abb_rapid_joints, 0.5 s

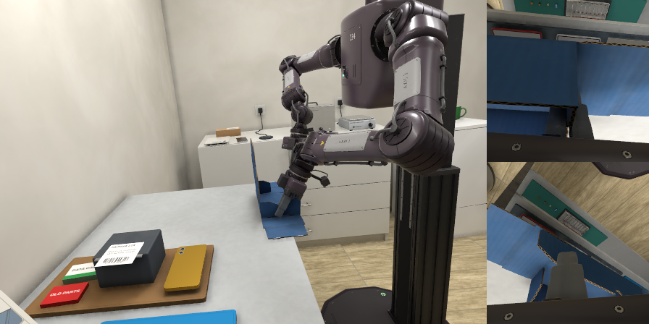R joints 83 61 -124 137 -40 -38 101, 297 -137 898, 25 23 -94, -71 70 -1, 0. L joints 24 44 -73 117 -20 -74 97, 385 94 838, 50 2 -87, -2 100 2, 3. Torso joints 806. Base. Camera 462 923 1227, 2 -97 -26, -100 1 -10
T_ROB_R: MoveAbsJ [83.5,61.0,-124.4,137.4,-40.1,-37.5,101.2], vmax, fine, tool0;
T_ROB_R: g_MoveTo 0.0;
T_ROB_L: MoveAbsJ [24.0,43.7,-73.0,116.8,-20.1,-73.5,97.3], vmax, fine, tool0;
T_ROB_L: g_MoveTo 2.7;
Set_torso [805.7];
Set_base [0.0,0.0,0.0];

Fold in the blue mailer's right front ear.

T_ROB_R: MoveAbsJ [77.0,60.1,-122.6,130.7,-36.0,-34.9,91.6], vmax, fine, tool0;
T_ROB_R: g_MoveTo 0.4;
T_ROB_L: MoveAbsJ [25.5,42.5,-75.6,115.0,-18.6,-75.0,97.3], vmax, fine, tool0;
T_ROB_L: g_MoveTo 0.1;
Set_torso [804.1];
